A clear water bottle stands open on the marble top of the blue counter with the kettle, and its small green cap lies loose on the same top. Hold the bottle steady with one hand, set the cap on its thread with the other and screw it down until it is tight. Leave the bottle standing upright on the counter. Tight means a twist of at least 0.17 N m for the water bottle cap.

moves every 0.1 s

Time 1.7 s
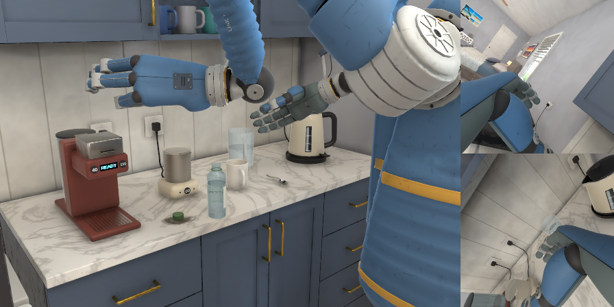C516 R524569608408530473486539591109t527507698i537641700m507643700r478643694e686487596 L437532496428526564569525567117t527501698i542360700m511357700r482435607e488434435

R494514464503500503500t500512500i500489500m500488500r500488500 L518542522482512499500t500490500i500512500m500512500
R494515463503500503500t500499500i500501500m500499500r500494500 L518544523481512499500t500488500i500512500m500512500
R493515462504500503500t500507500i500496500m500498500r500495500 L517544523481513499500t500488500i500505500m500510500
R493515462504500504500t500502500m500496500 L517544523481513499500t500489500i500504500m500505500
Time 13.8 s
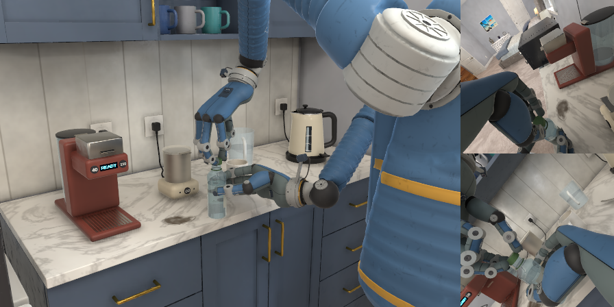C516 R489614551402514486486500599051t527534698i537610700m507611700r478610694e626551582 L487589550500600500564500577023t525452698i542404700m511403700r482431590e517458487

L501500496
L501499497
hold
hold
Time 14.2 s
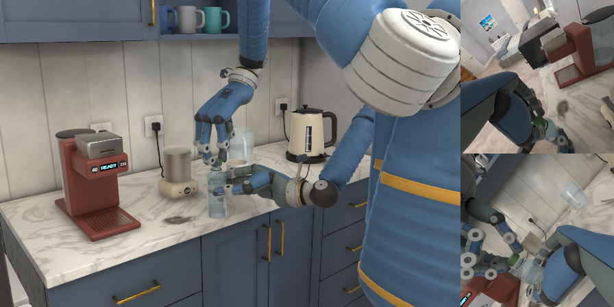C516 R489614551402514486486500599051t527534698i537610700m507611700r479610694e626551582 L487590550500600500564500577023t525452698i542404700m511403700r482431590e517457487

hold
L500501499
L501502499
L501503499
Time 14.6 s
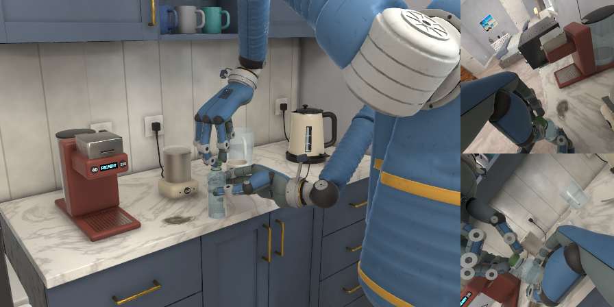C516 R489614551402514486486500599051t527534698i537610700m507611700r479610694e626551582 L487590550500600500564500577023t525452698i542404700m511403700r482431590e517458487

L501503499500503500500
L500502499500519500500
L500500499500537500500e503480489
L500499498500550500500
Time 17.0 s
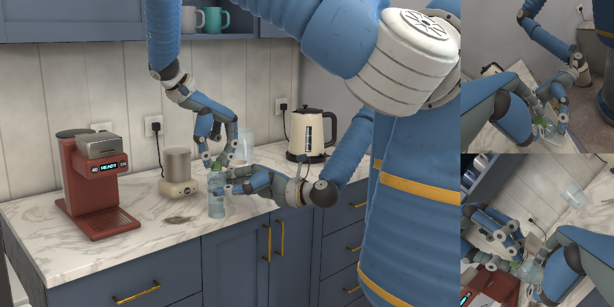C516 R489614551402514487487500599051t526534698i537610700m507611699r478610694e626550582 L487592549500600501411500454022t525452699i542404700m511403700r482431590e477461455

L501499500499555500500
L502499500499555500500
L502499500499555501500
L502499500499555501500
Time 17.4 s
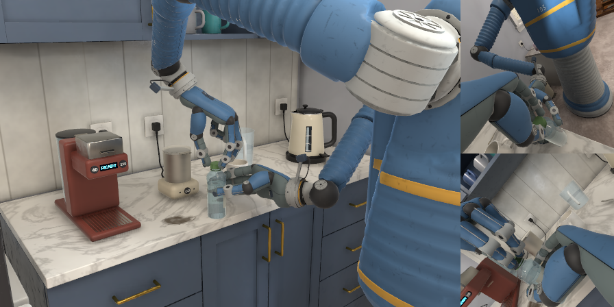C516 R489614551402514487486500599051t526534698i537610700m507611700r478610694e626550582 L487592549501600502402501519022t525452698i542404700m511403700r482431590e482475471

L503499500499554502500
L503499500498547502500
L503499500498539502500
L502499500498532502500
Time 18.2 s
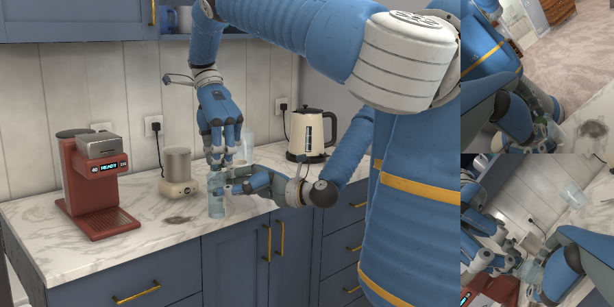C516 R489614551402514487487500599051t526534698i537610700m507610699r478610694e626551582 L487592549501600501457500590022t532452699i542402700m510405699r482431590e499482488

hold
hold
Lt491481494
hold
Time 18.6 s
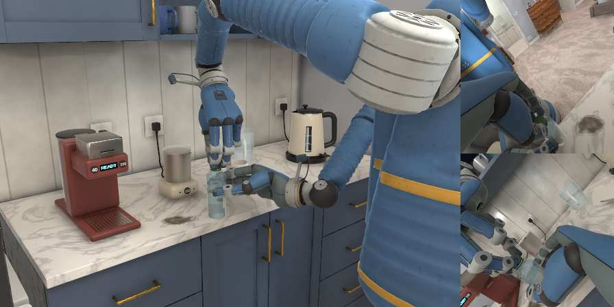C516 R489614551402514487487500599051t526534698i537610700m507610699r478610694e625551582 L487592550500600500465500594022t531451699i542402700m510406699r482431590e501482489

Lt490481494m501506497
Rt499511498i500494499m500497499 Lt494490497i499507498m500503498
Rt500501500i500499500m500499500r500499500 L500498498t500499500i500501500m500501500
Rt500499500i500501500m500501500r500502500 Lt500501500i500499500m500499500
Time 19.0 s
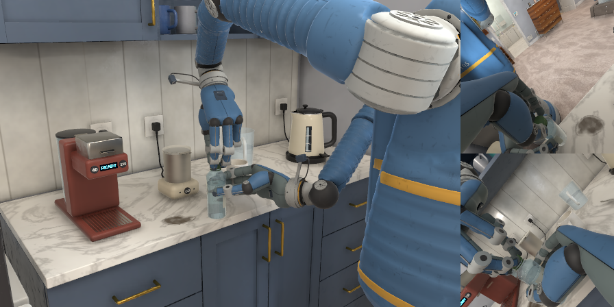C516 R489614551402514488487500599052t527533698i537610700m507610699r479609694e626551582 L487592550500600500465500594022t531452699i542402700m510406699r482431590e501482489

Rt500498500i500503500m500503500r500503500 Lt500502500i500497500m500497500
Rt500497500i500504500m500504500r500505500 L501498498t499503500i500497500m500496500
Rt500494500i500509500m500508500r500510500 Lt498506499i500493499m500490500r500501503
Rt500487500i500516500m500516500r500516500 L502496498t496513499i500486499m500481500r500502508
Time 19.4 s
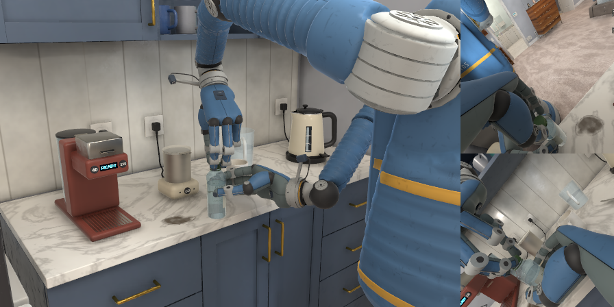C516 R489614551402514487487500599061t527528698i537616700m507615699r478615694e626551582 L487592550500600500466500594032t532456699i542397700m510400699r482431591e501481489

Rt500481499i500522499m500521500r500523500 L501493498t496519500i500480500m500476501r500502508
R502497499t500481500i500522500m500522500r500520500 L501488498501500500500t497516500i500482501m501481501r500501509
R506496499t500489500i500514500r500515500 L501480496502499500500t498509500i500489500r500502508
R512495500 L501473491504496501500r500502507
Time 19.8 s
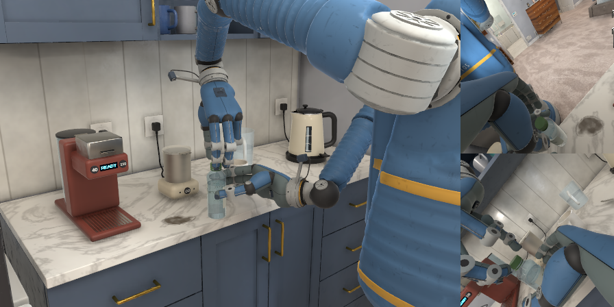C516 R490614551402514487486500599108t527507698i537642700m507641699r478641694e626550582 L487589549500600501466499594073t527475698i542376700m511376700r482434602e500478488

R520493501m500502500 L500469484508492502500e490462476
R528490503 L500469476511488503500m500499500e484451463
R535487504 L500469471514485504500
R540483505 L501469469515484503500
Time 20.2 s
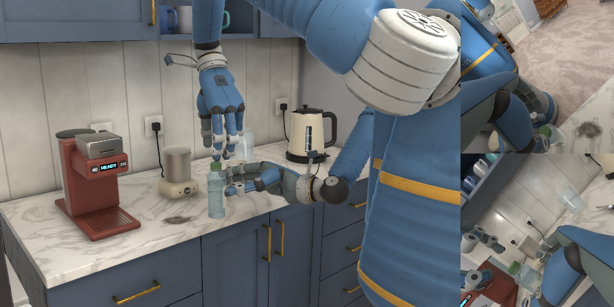C516 R497612552402515487487500599110t527507698i537643700m507642699r478644694e632548586 L486581545495599510457488590076t527476698i542374700m511375700r482435606e496459475

R545479506e537487518 L501470468515483503500
R548476506 L501471468515483503500
R549474506 L501472469514484503500
R544475506 L502475473513486502500
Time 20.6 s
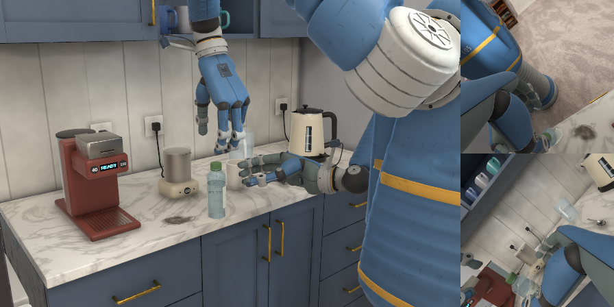C516 R514604554402515487487500599110t527507698i537643700m507642699r478644694e645542592 L486570534484594530441466573076t527476698i542374700m511375700r482435606e492440452

R535481505 L501480479509489501500
R522487503 L501487486505493500500
L500493493
R504497501 L500497498500499499500
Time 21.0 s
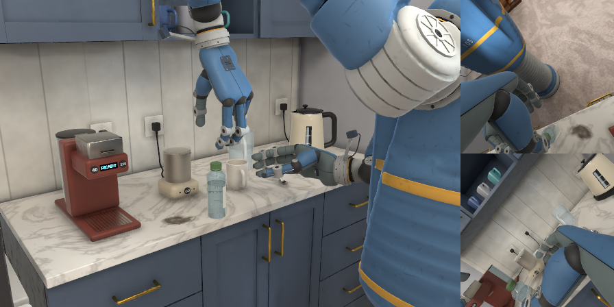C516 R524599555402515487487500599110t527507698i537643700m507642699r478644694e654538595 L486565529478590538434458563076t527476698i542374700m511375700r482435606e492433440

hold
hold
R501498498 L502498498
hold
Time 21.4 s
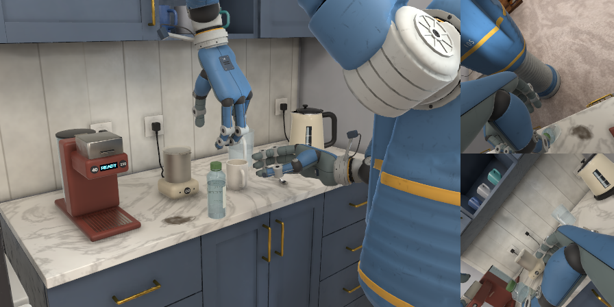C516 R524599556402514486486500599110t527507698i537643700m507642699r478644694e654538595 L486565529479591537434459563076t527476698i542374700m511375700r482435606e492433440

hold
hold
L501499498
hold
hold
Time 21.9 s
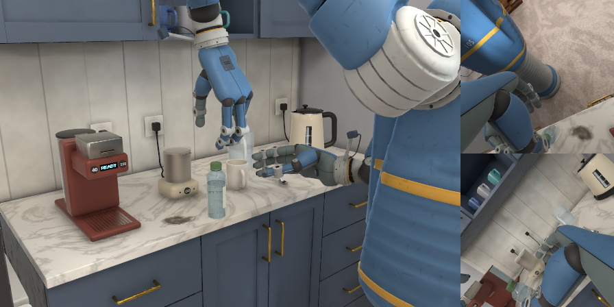C516 R524599556402514486486500599110t527507698i537643700m507642699r478644694e654538595 L486565529479591537434459563076t527476698i542374700m511375700r482435606e492433440

hold
hold
hold
hold
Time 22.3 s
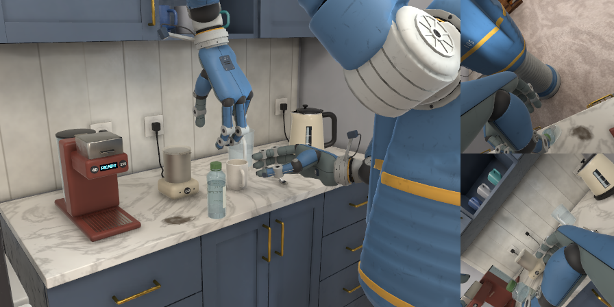C516 R524599556402514486486500599110t527507698i537643700m507642699r478644694e654538595 L486565529479591537434459563076t527476698i542374700m511375700r482435606e492433439

hold
hold
hold
hold
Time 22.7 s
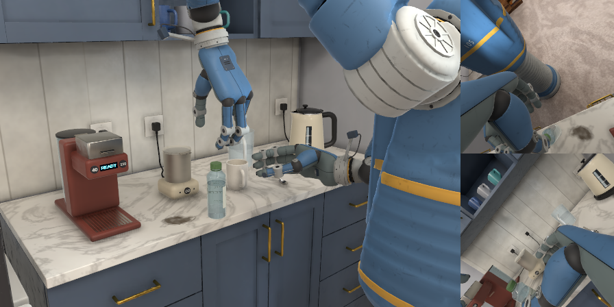C516 R524599556402514486486500599110t527507698i537643700m507642699r478644694e654538595 L486565529479591537434459563076t527476698i542374700m511375700r482435606e492433440

done
